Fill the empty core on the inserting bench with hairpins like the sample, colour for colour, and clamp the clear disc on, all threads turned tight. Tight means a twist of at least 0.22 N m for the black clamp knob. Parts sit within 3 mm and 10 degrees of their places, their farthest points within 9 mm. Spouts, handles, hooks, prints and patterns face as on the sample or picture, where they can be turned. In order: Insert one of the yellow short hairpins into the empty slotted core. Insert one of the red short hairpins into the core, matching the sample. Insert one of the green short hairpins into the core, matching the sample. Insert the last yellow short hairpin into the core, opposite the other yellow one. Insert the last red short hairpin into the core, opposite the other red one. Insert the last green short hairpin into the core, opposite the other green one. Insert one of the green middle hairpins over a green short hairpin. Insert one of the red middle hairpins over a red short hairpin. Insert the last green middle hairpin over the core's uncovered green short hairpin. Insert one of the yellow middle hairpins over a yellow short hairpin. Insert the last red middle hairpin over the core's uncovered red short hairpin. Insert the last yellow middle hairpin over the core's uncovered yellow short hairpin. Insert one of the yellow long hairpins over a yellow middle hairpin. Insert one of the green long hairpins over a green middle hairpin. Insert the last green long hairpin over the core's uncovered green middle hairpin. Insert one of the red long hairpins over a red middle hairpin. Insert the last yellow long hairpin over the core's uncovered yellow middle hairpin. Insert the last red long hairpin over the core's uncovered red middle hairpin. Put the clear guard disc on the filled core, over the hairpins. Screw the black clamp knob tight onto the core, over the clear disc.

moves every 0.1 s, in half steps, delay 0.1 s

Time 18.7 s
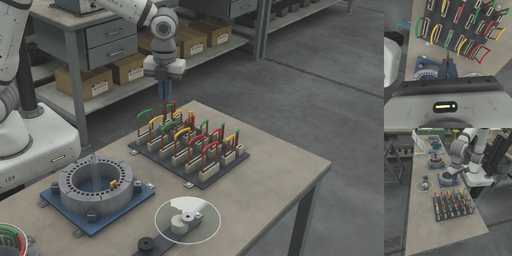C532 R483651520501600501598499480004e396560522

R408504428498478501500
R408504428500478503500
R408504428500476503500
R409504425500476500500
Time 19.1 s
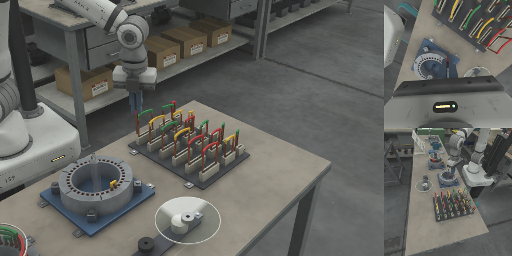C532 R466652507501600501600500494004e381555519

R409504425500478500500
R407504426498478501500
R407506426498476501500
R409508425498476501500
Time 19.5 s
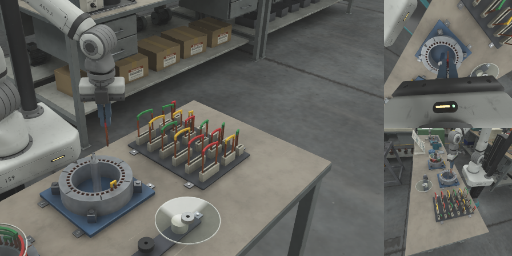C532 R447654492500600501599499511004e368554519

R411514428498478501500
R425534438498480501500
R441552451498484501500
R466554469500490503500
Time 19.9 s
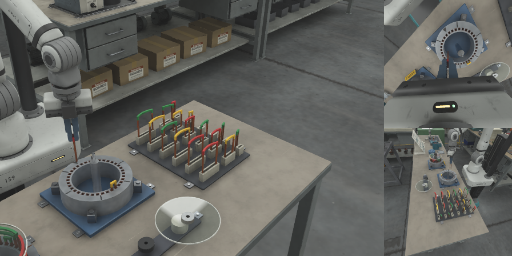C532 R428656478500600501596499527004e361553522

R486540486
R497522497
hold
hold
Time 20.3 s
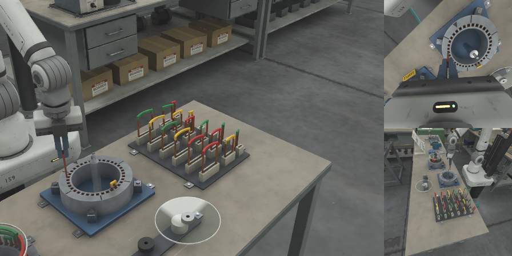C532 R422666472499600501594501533004e364553519

hold
hold
R500510503
R501520504
R501524504
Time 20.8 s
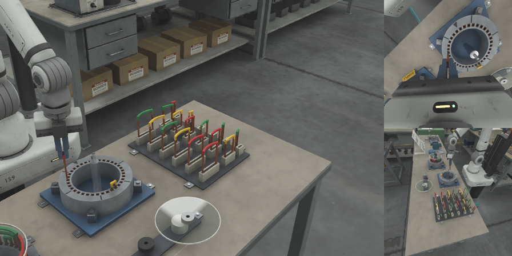C532 R422668473499600500594501533004e365554519

R500524503
R498522501499500498500
R500522500
R500528500
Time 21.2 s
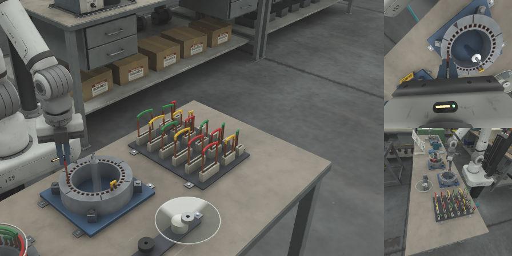C532 R422672473500600500594500533004e367554517

R500538500
R500548500
R500552500
R500548500
